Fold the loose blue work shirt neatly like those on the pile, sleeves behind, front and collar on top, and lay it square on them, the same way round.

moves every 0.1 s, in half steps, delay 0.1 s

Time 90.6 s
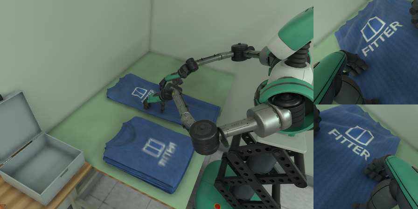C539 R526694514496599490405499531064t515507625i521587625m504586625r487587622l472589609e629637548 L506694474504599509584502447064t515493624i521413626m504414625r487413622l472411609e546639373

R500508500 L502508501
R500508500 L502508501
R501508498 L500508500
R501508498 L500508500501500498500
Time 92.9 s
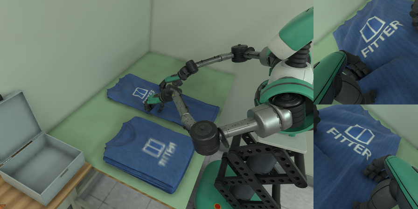C539 R526696514495599491405498531057t515511625i521582625m504584625r487582622l472584609e629639547 L506696474504599510584502446029t516471623i521430624m504424624r487426622l472424609e546640374

Ri500495500m500495500r500495500l500496500 Lt501483494i500512497m500512498r500508500l500508500
Rt500504500i500495500m500495500r500495500l500496500 Li500510498m500510499r500508500l500508500
Ri500495500m500495500r500495500l500496500 L501510498t501491497i499511497m500508499r500507500l500506500
R502510501t500505500i500495500r500495500l500496500 Lt501489496i499512497m501507499r500506500l500505500
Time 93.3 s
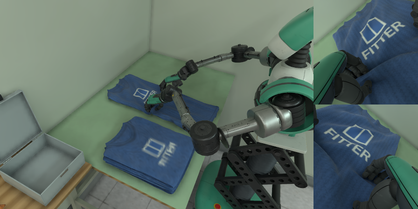C539 R526696514495599490405498531051t516512625i521577625m504580625r487577622l472579609e629639547 L506696474504599510584502446006t517457619i521437623m504436623r487433622l472432609e546640374

Ri500495500m500496501r500495500l500496500 L501512498t501488496i499512497m501507499r500506500l500505500
Rt499505500i500495500m500496501r500495500l500496500 Lt501487495i500513497m500507499r500505500
R500512500t499505500i500495500m500496501r500495500l500495500 Lt501486494i500514496m500507499r500505500l501503500
Rt499505500i500495500m500495500r500495500l500495500 Lt501485493i500515495m500508498r500505500l501503500
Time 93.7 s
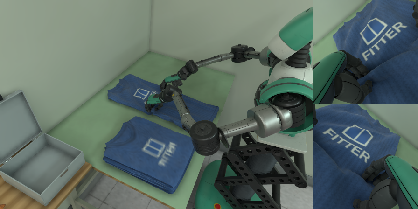C539 R526696514495599490405498531044t515515625i521571625m504576625r487571622l472574609e629639547 L506696474504599510584502446004t518457620i521438625m504439624r487438622l472438609e547640374

R502512501t500506500i500495500m500495500r500495500l500495500 Lt501484493i499515495l500503500
Rt500506500i500495500m500495500r500495500l500495500 L501512498i499515495m500508498r500504499l500503500
R502512501t500507500i500494500r500495500l500495500 Lt500483493
Rt500507500i500494500m500496501r500495500l500494500 Lt500482492i499516494r500504499l500502500
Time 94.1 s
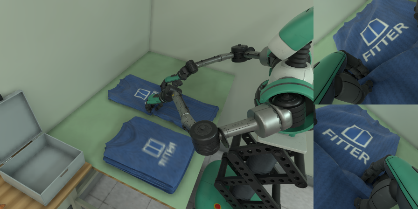C539 R526696514495599490405498531036t515518625i521566626m504571625r487565622l472568609e628639547 L506696475504599510584502446003t518458620i521439625m504440624r487441622l472441609e546640374

Rt500507500i500494500m500496501r500494500l500494500 L502512496m501508497
Rt500508499i500493499m500496500r500494500l500494500 Lt501481492i499517494r500503500l500502500
Rt499509499i500493499m500495500r500494500l501494500
Ri500493499m500496500r500494500l501494500
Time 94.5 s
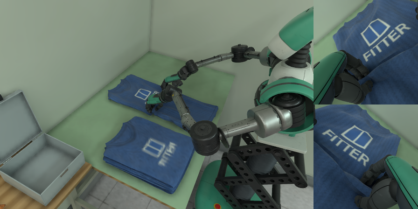C539 R526696514495599490405498531025t516522625i521560626m504566625r487559622l472560609e628639547 L506696474504599510584502446003t518457621i521439625m504441625r487443622l472443609e547640374

R502510501t499507500m500496501r500494499l500494500 Lt501481491i499518494m501509497r501503500l500501500
Rt499507500i500494500m500496501r500493499l500494500 Lm501510497
Rt499507500i500495500m500496501r500493499l500494500 Lt501480491
R502512501t499509499i500494499m500495500l500495500 L501512498i500519493r500503499l500501500
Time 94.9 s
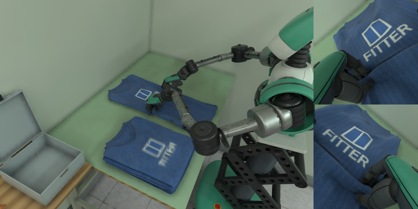C539 R526696513495599490405498531016t515527625i521555626m504561625r487553622l472553610e629639547 L506695474504599510584502446002t518457621i520439626m504441625r488444622l472444609e547640374

Rt500504499i500493498m500495500r501495500 Lt501479490m500510496r500503499
Ri500493498m500495500 Lr500504499l500501500
Rm500495500 Lt501478490l500501500
Rt499504499i500499500m500494500
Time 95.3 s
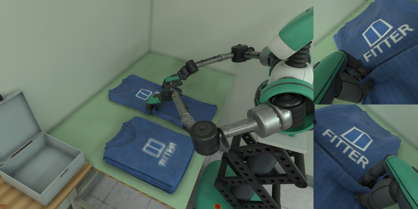C539 R526696514495599490405498531012t516527625i521551626m504557626r488548622l472549610e629639547 L506695474504599510584502446002t518458622i521440626m504442625r487445622l472445609e546640374

R502512501t499510498i499497499m500499499 Li499519492m501510496
Rt501522494i499491496m500496497 Lt501478489i499520492
Rt502533488i498484493m500493496 Lm501511496l500501500
Rt503536485i498481491m500492496 L501510498
Ri497482492
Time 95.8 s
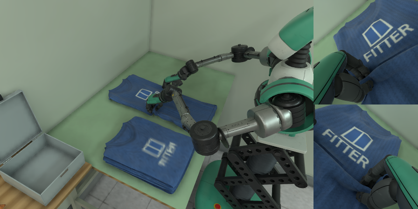C539 R526696513495599490405498531006t516530625i522551626m504553624r488548622l472549610e629639547 L506695474504599510584502446002t519457622i522439626m504442625r487446622l472446609e546640374

L501512498r500503499
Rt503534486i497481492m501494498 Lt500477489
Ri497480491
R499512502m501493498
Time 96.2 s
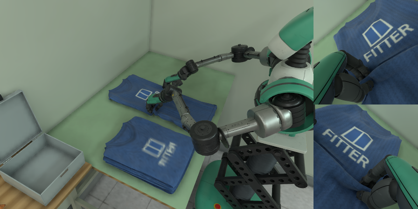C539 R526696513495599490405499531004t516531625i522550626m504552624r488548622l472549610e629639547 L506695474504599510584502446002t519457622i522439626m505442626r487447622l472447609e546640374

Rt503536485i497480491m500492497
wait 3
R501512503 L501514498
hold
hold
L503512499
hold
hold
R501510503 L501512498
hold
R501512503r500499499
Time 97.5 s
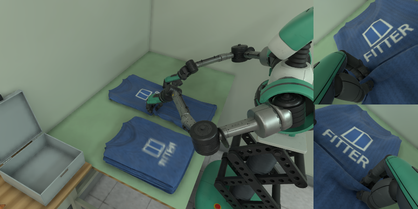C539 R526696513495599490405499531004t516531625i521550626m504551625r487548622l472549610e628639547 L506695474504599510584502446002t519457622i522439626m505442626r487447622l472447609e546640374

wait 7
R499508502 L500510500
R498504504 L498506499
R493498505502500501500 L495500502498498499500
R489490508 L491492504500498500500
R484478509 L485482506m500511495
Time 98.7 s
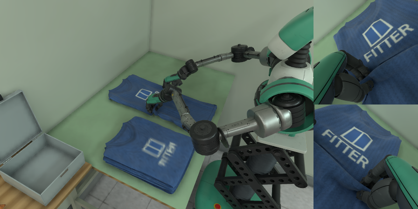C539 R526696514495599490405499531004t516531625i521550626m504551625r487548622l472549610e628639547 L506695474504599510585502447002t519458622i522439626m505442626r487447622l472447609e546640374

R482470508501502503500 L482472508501500503500
R482464508503502504500 L482466508
R481464510 L484466509501500503500l501501500
R481464510503500504500 L482466508i498521492
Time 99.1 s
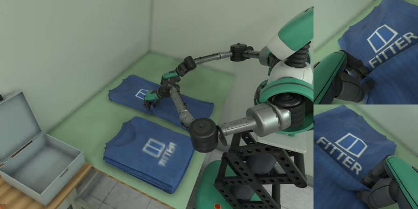C539 R522690516494599492405497532004t516532625i521550626m504551625r487548622l472549610e626637547 L502690476503599510585503447002t519458622i522440626m504443626r487448622l472447609e545638376

R483464511 L482466508501500503500
R484464509 L482466508
R482464508501500503500 L484464509501498503500t500476488r500502500
R482464508 L482466508501498503500m501511495
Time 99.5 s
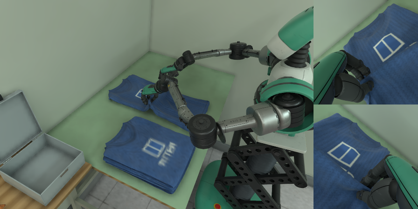C539 R518683518492599493405495532004t516532625i521550626m504551625r487548622l472549610e624634546 L498683478502599511585504447002t519458622i524440626m504443626r487448622l473448609e544635378

R482464508501500503500e488480498 L482464508503500504500
R484464509501502503500 L482464508r501502499
R484462509503502504500 L483464506501500503500
R484464507 L484466507501500503500e494480511
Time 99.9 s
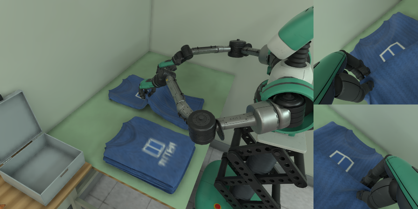C539 R514675520490599493406493532004t516532625i521550626m504551625r487548622l472549610e622631546 L494675480500599512585507448002t519458622i524440626m505443626r487448623l473448609e543633380

R483462506501500503500 L484464509
R483464506501500503500 L484464507501500503500
R484464509 L483464506
R484464507501500503500 L483464506501498503500
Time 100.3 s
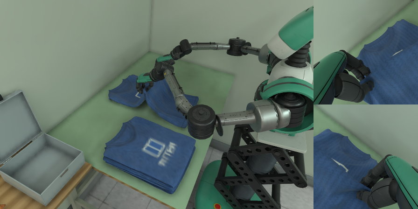C539 R510667521488599494406491532004t516532625i521550626m504551625r487548622l472549610e619628545 L491667481498599512585508447002t520458622i524440626m505443626r488448622l473448609e542629382

R485466506 L484464507
R487470507501500503500 L487470507501500503500
R490474506 L490476506
R494484503502500501500 L494484503502500501500
